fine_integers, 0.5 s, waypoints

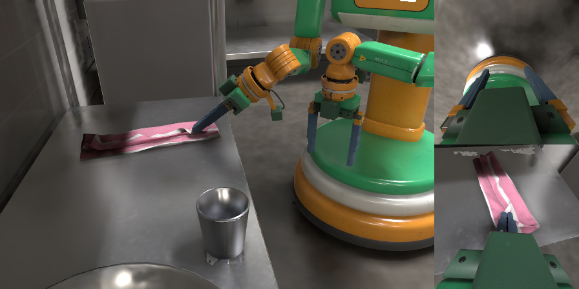R 377 -281 325, 36 -67 -64, -88 -48 0, 2. L 224 -40 266, 0 0 -100, 0 -100 0, 80. Camera 901 220 682, -66 -57 -49, -63 77 -4
37739,-28132,32477,21581,-12863,10034,201,22419,-3976,26596,-31399,8,35,8000

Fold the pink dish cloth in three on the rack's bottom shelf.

38207,-27555,33354,21611,-12871,10014,2201,22427,-3992,26550,-31402,7,31,8000
